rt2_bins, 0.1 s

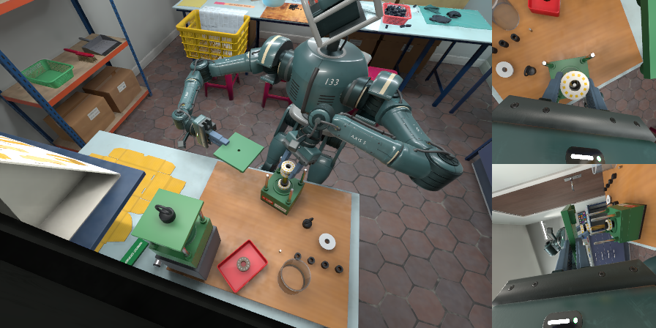R 478 -121 248, -4 100 -1, 0 -1 -100, 9. L 416 92 209, 38 -14 -91, -33 -94 0, 43. Base. Camera 823 243 816, -46 -37 -81, -61 79 -1

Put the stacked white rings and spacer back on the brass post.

0 128 128 128 128 128 128 255 128 128 126 128 128 128 179 128 128 128
